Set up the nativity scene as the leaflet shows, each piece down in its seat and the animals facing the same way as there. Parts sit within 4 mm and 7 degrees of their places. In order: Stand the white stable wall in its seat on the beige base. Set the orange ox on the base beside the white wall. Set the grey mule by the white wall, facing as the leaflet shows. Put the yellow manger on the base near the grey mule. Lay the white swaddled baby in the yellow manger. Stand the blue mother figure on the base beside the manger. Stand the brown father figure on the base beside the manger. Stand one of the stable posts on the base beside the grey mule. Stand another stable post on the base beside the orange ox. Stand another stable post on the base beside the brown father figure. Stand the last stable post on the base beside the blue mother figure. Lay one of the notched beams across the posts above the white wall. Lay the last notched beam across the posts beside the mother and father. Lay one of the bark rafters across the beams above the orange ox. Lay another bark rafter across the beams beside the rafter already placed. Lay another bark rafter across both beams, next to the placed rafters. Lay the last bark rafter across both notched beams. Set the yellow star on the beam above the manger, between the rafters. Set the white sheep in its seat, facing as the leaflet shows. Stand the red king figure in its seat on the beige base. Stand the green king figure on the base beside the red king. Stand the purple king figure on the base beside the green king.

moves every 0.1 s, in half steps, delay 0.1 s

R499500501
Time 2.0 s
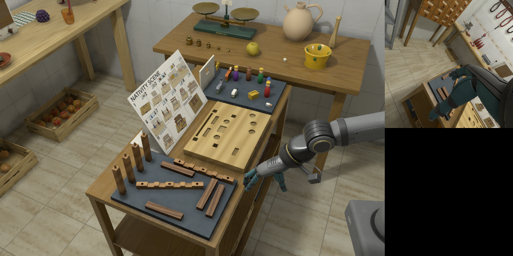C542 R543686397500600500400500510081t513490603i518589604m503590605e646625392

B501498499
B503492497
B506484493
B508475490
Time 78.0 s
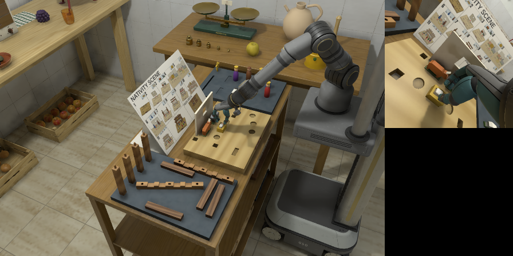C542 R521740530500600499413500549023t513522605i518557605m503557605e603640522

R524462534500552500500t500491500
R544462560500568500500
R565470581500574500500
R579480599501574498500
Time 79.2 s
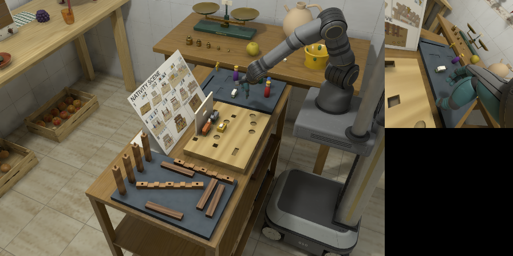C542 R552731570499600500493500600044t513511604i518568605m503568605e614632530

R585500608500554500500
R585502608500556500500
R585502608501558498500
R585504608499560497500
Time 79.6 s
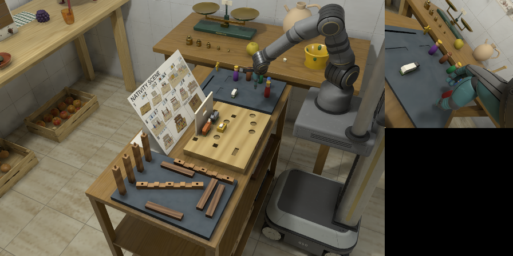C542 R566731588499600500525501597044t513511604i518568605m503568605e614631534

R583506607499564497500
R572512593501564498500
R557516575501560498500
R534520544500542500500
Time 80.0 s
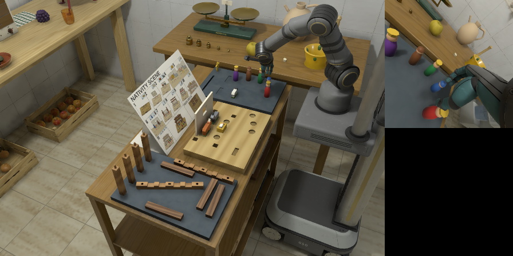C542 R581732606500600499558501581044t513511604i518568605m503568605e608634540

R516518521500522500500
R504512506
hold
hold
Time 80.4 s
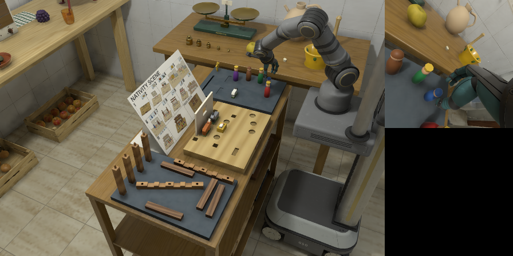C542 R585735612500600500573500569044t513511604i518568605m503568605e602638543

R500500500
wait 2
R500512500
R502526501
R502546501
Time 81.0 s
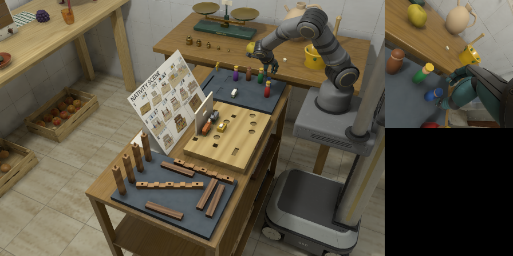C542 R585735612500600500572500569044t513511604i518568605m503568605e602638543

R502560501
R500564500
R500560500
R500544500
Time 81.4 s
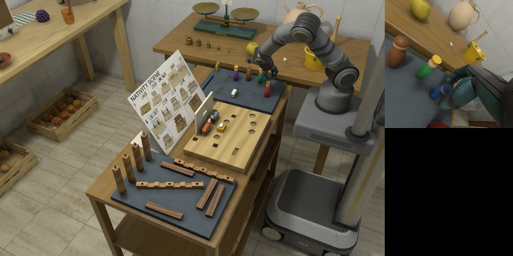C542 R585745612500600500572500569044t513511604i518568605m503568605e596643543

R500528500
hold
hold
hold
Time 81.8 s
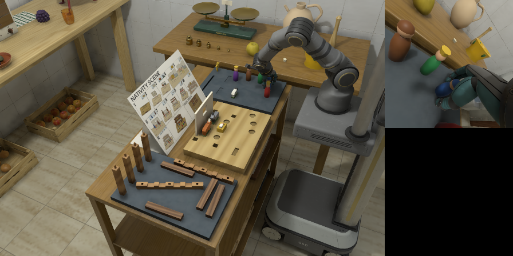C542 R585751612500600500572500569044t513511604i518568605m503568605e592646544

Rt500503500i500497500m500497500
Rt500506500i500495500m500495500
Rm500495500
Rt500505500i500495500m500495500
Rt500504500i500496500m500495500
